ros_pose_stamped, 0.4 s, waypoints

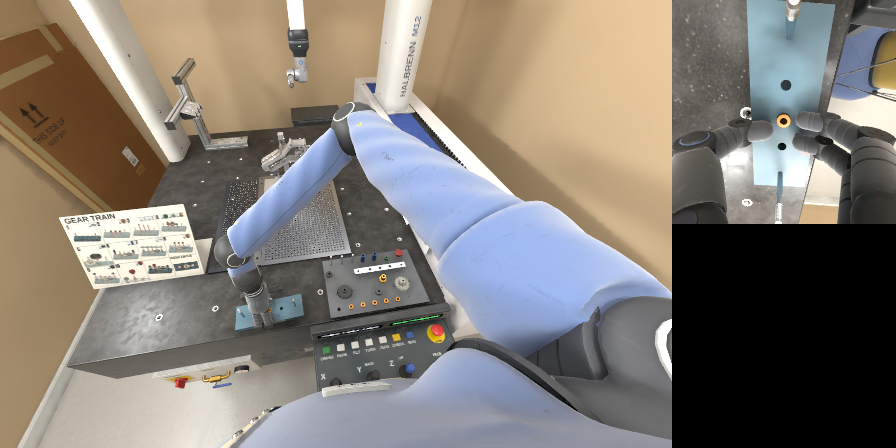R 517 123 20, 0 0 -100, -100 7 0, 24, tips 0 -24 159, 15 23 161, -15 22 160. Base. Camera 133 -25 873, 63 -19 -75, -28 -96 0
pose: {position: {x: 0.5167, y: 0.1234, z: 0.0195}, orientation: {x: -0.681, y: 0.732, z: 0.000, w: 0.001}}
gripper: {position: 0.0240}
thumb: {thumb_x: 0.0000, thumb_y: -0.0243, thumb_z: 0.1587}
index: {index_x: 0.0152, index_y: 0.0229, index_z: 0.1606}
middle: {middle_x: -0.0152, middle_y: 0.0215, middle_z: 0.1602}
base: {forward: 0.0000, left: 0.0000, turn_left: 0.000}

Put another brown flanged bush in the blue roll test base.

pose: {position: {x: 0.5167, y: 0.1234, z: 0.0395}, orientation: {x: -0.681, y: 0.732, z: 0.000, w: 0.001}}
gripper: {position: 0.0245}
thumb: {thumb_x: 0.0000, thumb_y: -0.0245, thumb_z: 0.1587}
index: {index_x: 0.0152, index_y: 0.0233, index_z: 0.1606}
middle: {middle_x: -0.0152, middle_y: 0.0220, middle_z: 0.1602}
base: {forward: 0.0000, left: -0.0001, turn_left: 0.000}
